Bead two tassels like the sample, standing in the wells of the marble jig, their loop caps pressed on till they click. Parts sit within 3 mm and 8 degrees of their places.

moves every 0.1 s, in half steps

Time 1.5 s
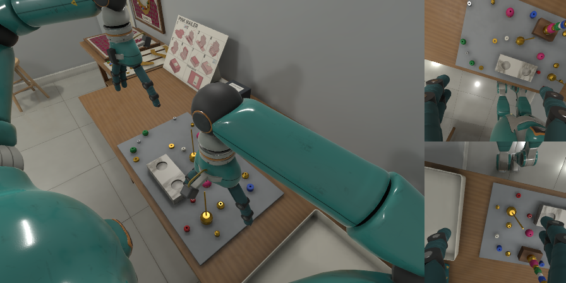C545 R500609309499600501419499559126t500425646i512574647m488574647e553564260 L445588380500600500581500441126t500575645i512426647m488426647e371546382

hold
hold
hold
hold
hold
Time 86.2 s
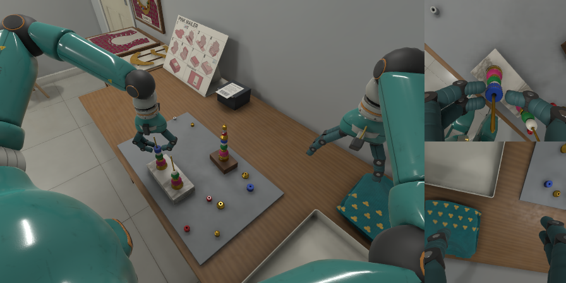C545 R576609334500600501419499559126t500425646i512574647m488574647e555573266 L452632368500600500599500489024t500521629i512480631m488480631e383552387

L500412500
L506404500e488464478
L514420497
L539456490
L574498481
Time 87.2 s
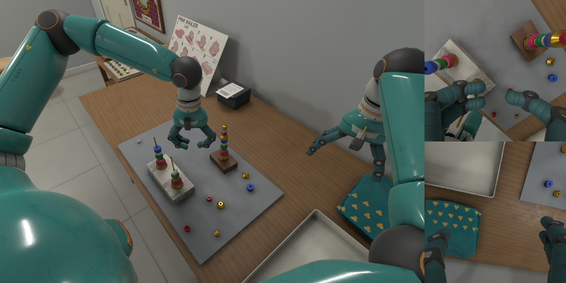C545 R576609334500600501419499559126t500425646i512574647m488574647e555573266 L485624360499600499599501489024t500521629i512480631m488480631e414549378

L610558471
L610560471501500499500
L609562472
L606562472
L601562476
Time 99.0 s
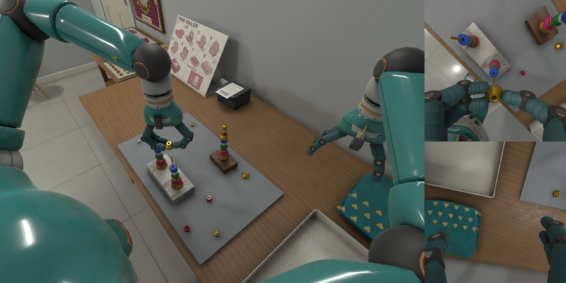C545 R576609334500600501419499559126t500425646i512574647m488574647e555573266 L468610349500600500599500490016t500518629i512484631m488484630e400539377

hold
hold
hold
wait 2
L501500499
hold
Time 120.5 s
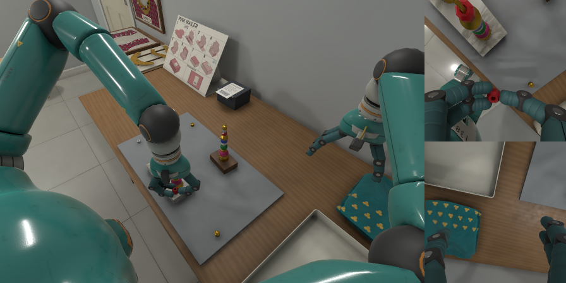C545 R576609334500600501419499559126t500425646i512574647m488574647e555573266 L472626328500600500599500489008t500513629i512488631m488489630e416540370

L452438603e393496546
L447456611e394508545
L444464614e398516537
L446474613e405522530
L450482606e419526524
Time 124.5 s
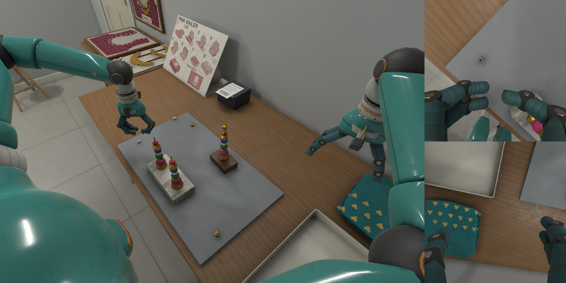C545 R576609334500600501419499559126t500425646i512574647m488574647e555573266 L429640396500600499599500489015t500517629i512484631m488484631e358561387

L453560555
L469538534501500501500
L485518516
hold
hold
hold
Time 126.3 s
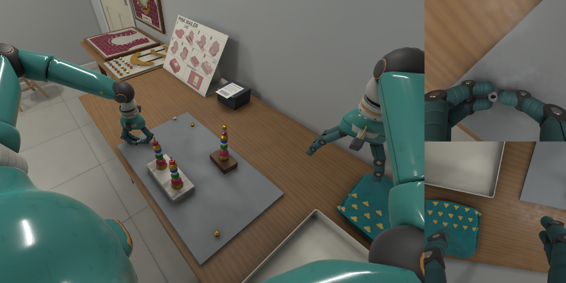C545 R576609334500600501419499559126t500425646i512574647m488574647e555573266 L423661404500600500599500489005t500512629i512490631m488490631e358569389

Lt500502500i500505500m500505500
Li500505500m500505500
Lt500499499i500501499m500501499
Lt500496499i500501499m500501499
hold
hold
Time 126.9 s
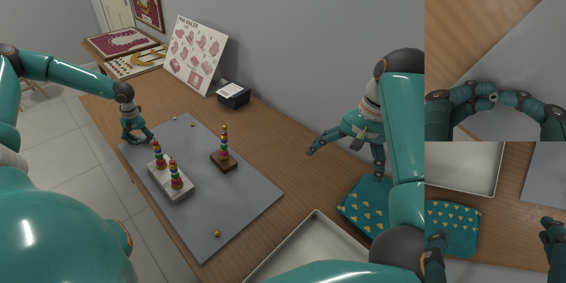C545 R576609334500600501419499559126t500425646i512574647m488574647e555573266 L423661404500600500599500489003t500512629i512492630m488492630e358569389

L500492500
L503478494
L518456481e503478494
L532436465
L544420448
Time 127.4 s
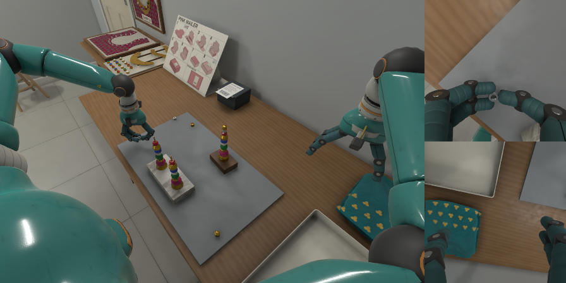C545 R576609334500600501419499559126t500425646i512574647m488574647e555573266 L426653400500600500599500489003t500512629i512492630m488492630e358565388

L551414438
L556410435
L556410435e541452491
L556412435
L555412434
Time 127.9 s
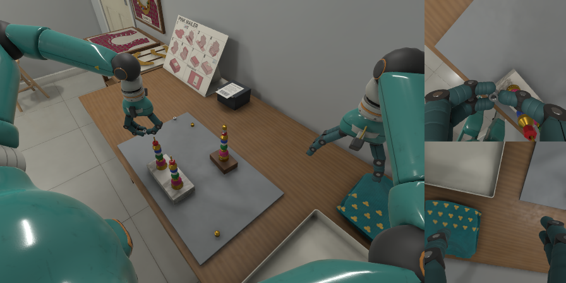C545 R576609334500600501419499559126t500425646i512574647m488574647e555573266 L442627381499600500599501489003t500512629i512492630m488492630e368554386

L555418437499500499500
L551428441
L539452454e540468485
L525476469
L513494485
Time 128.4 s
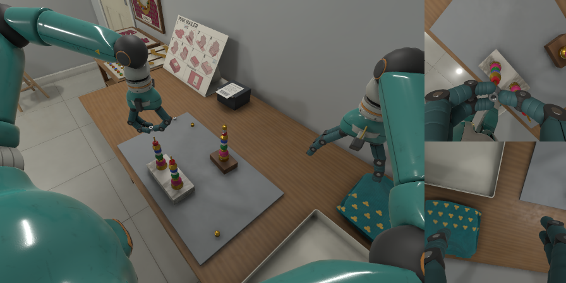C545 R576609334500600501419499559126t500425646i512574647m488574647e555573266 L452613369500600500599500489003t500512629i512492630m488492630e379546383

hold
hold
hold
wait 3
L499500501
hold
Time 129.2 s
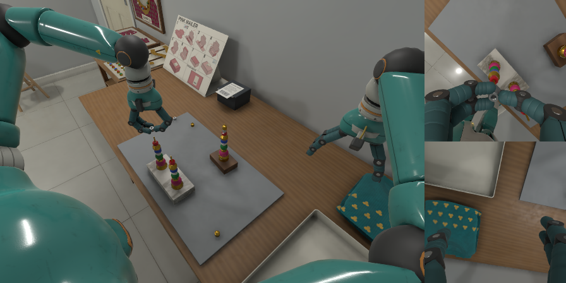C545 R576609334500600501419499559126t500425646i512574647m488574647e555573266 L452613369500600500599500489003t500512629i512492630m488492630e379546383

hold
hold
L500512497
L500522497
L500526497
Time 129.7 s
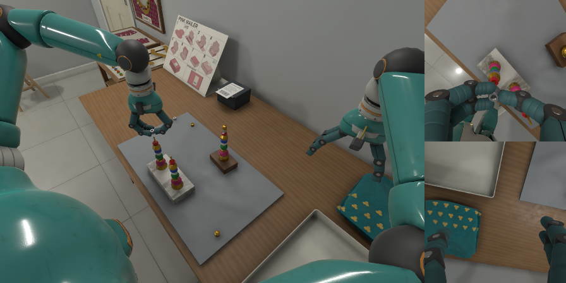C545 R576609334500600501419499559126t500425646i512574647m488574647e555573266 L452616369500600500599500489003t500512629i512492630m488492630e380546383

L500524497
L500522497
L500522500
L500526500
L500526500
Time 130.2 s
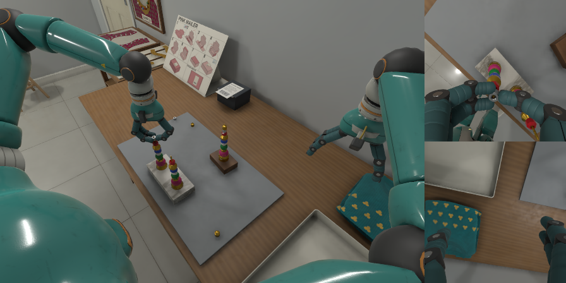C545 R576609334500600501419499559126t500425646i512574647m488574647e555573266 L452623368500600500599500489003t500512629i512492630m488492630e381549385

Lt500499499i500499499m500500499
Lt500502500i500495500m500496500
Lt500505500i500493500m500493500
Li500493500m500493500
hold
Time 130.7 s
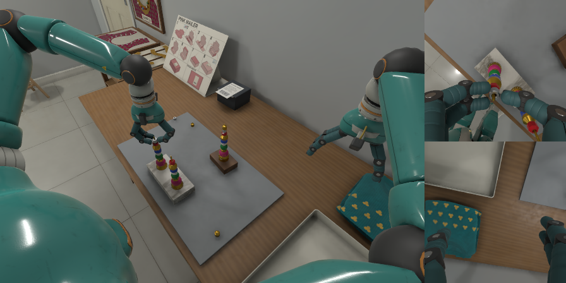C545 R576609334500600501419499559126t500425646i512574647m488574647e555573266 L452624368500600500599500489014t500516629i512485630m488485630e381549385

Lm500498500
L500496500
L500484500
L500468503e495484490
L500456506
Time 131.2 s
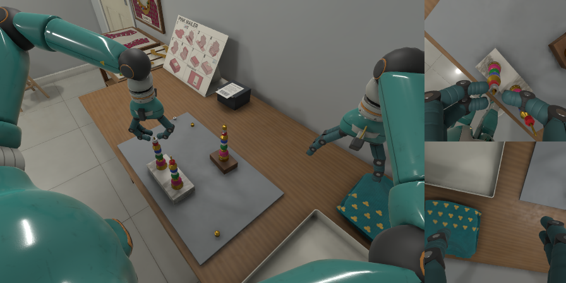C545 R576609334500600501419499559126t500425646i512574647m488574647e555573266 L452621368500600500599500489016t500517629i512484630m488484630e381548384

L501458514
L501486544
L502520578
L500542600
L501548612e504532517
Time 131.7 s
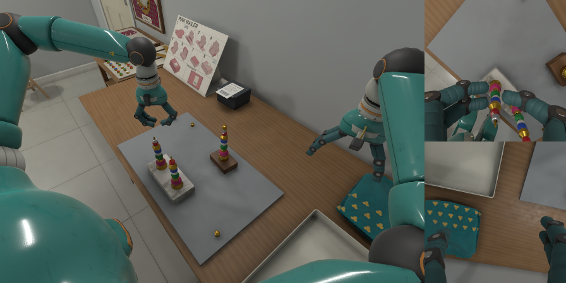C545 R576609334500600501419499559126t500425646i512574647m488574647e555573266 L453621386500600499599500489016t500517629i512484630m488484630e379551386

L501550612
L501550612
L502552613
L502554613
L502554610501500501500
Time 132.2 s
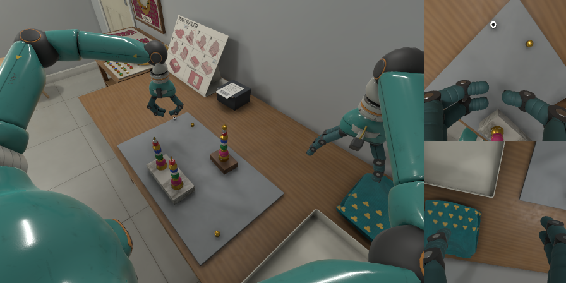C545 R576609334500600501419499559126t500425646i512574647m488574647e555573266 L453635417500600499599500489016t500517629i512484630m488484630e383561391

L502554607
L503554603
L503554592
L503544565
L503530538
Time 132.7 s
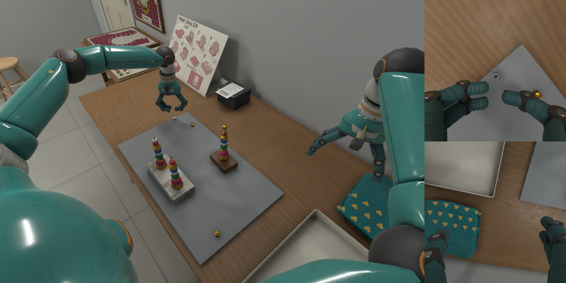C545 R576609334500600501419499559126t500425646i512574647m488574647e555573266 L453648439499600499599500489016t500517629i512484630m488484630e396575394

L502514515
L503506503
hold
hold
L500514500e500498497
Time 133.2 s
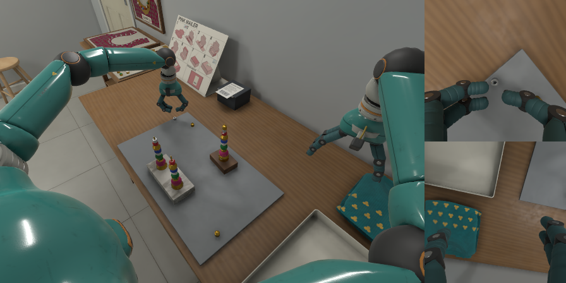C545 R576609334500600501419499559126t500425646i512574647m488574647e555573266 L454650441500600499599500489016t500517629i512484630m488484630e397577394

L501530499
L503546497
L500554497t500495500i500504500m500504500
L500544500m500505500
L500526500t500495500i500504500
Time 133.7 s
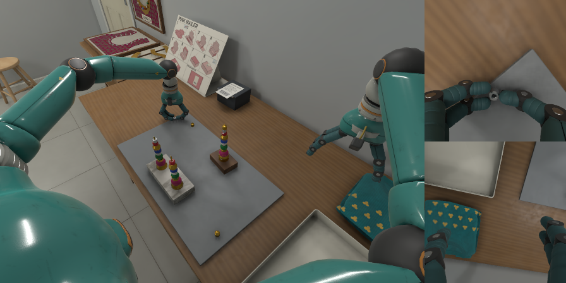C545 R576609334500600501419499559126t500425646i512574647m488574647e555573266 L454661440500600499599500489009t500513629i512487630m488487630e399582395

L500512500t500497500i500505500m500505500
Lt500497500m500505500
Lt500502500i500505500
Lt500501500i500500499m500499500
Lt500499499i500501499m500500499
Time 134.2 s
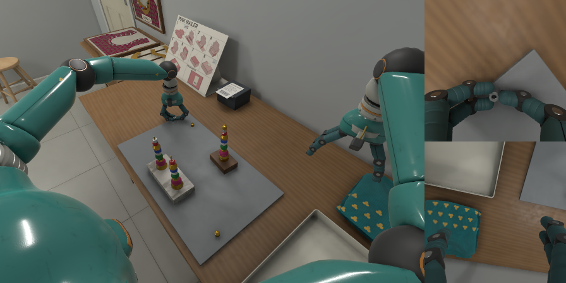C545 R576609334500600501419499559126t500425646i512574647m488574647e555573266 L454662440500600500599500489005t500513629i512490630m488491630e399583395

hold
Lt500497500m500501500
Lt500498500
L499500499
L500490494
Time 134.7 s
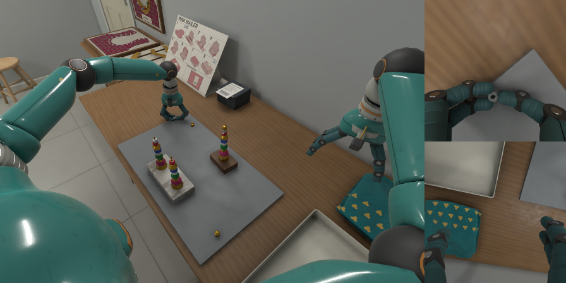C545 R576609334500600501419499559126t500425646i512574647m488574647e555573266 L454662440500600500599500489004t500511628i512490630m488491630e399582395

L502476483
L508456453
L512444422
L515434400
L516432390500500500500
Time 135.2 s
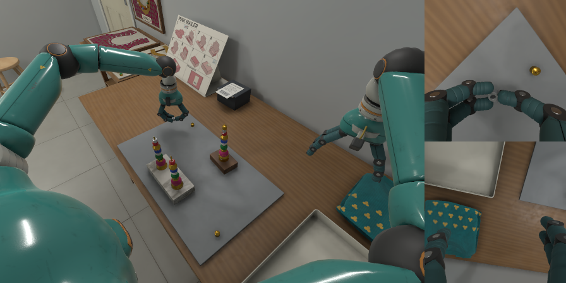C545 R576609334500600501419499559126t500425646i512574647m488574647e555573266 L457648422500600500599500489004t500511629i512490630m488490630e392571394

L517430386e481436482
L519430384
L520430383
L519432382
L519434382
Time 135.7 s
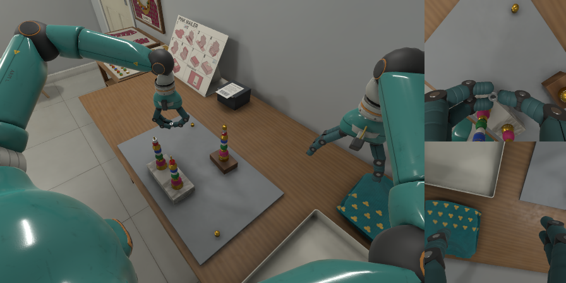C545 R576609334500600501419499559126t500425646i512574647m488574647e555573266 L461629391500600501599500489004t500511629i512490630m488490630e388556389

L519434382
L519436382e523450469
L520440380499500499500e528448466
L519446382e534454466
L517456389e538460464
